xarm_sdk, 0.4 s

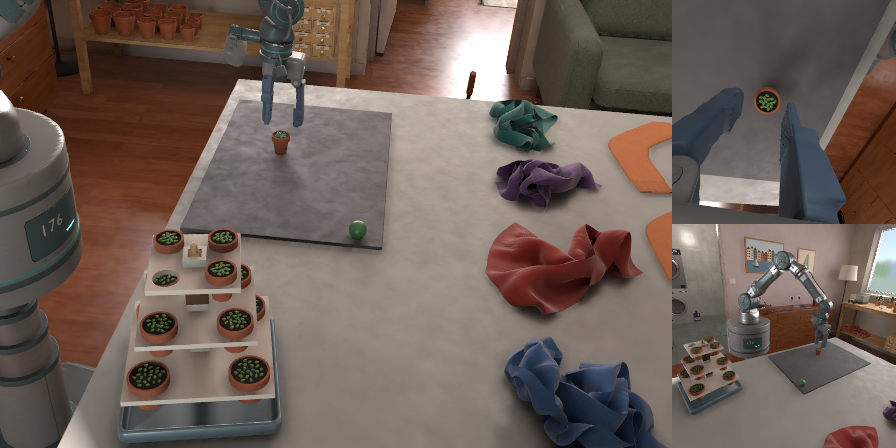R 450 387 943, -7 -3 -100, -98 -17 8, 50. Base. Camera 960 -966 1679, -21 79 -57, 96 29 5
arm.set_servo_cartesian([450.3, 387.3, 943.1, 175.6, -1.2, -79.8])
arm.set_gripper_position(469)
base.move(0.0, 0.0, 0.0)

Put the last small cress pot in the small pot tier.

arm.set_servo_cartesian([451.1, 389.9, 942.0, 175.7, -0.7, -79.9])
